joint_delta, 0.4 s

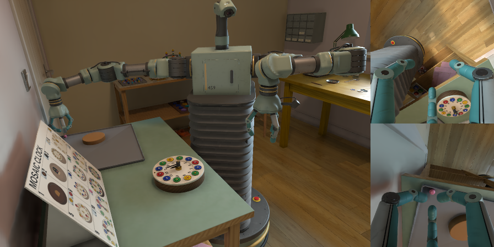R joints 100 89 -114 41 -109 98 -5, 243 -805 839, -1 1 -100, -28 96 1, 22, tips 0 -19 133, 16 9 133, -16 10 132. L joints 103 45 -95 122 -114 108 68, 410 187 947, 0 0 -100, 90 44 0, 80, tips 0 48 147, 42 -24 147, -41 -24 146. Torso joints 295. Base. Camera 1308 112 1368, -89 -22 -39, -21 97 -6

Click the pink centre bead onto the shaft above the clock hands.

R472494487490549463510501t500499500i500500500m499500500 L500500500500500500500501t500500500i500500500m500501500 B500500500
